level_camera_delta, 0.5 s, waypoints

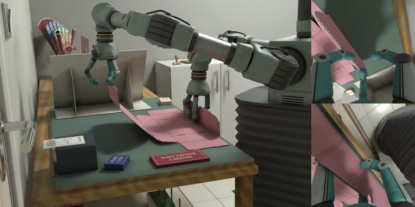R 147 409 1496, -6 100 -3, 68 2 -74, 28, tips 0 -34 145, -1 0 137, -26 15 146. L -191 244 1385, -6 100 -2, -96 -7 -27, 44, tips 0 30 133, 26 -14 133, -26 -15 132. Base. Camera 439, -1 23 97, 100 4 0

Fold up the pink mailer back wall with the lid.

R502509501502500498503t500502499i496498497m501505502 L556486515507500474501i501499500m501499500 B500500500
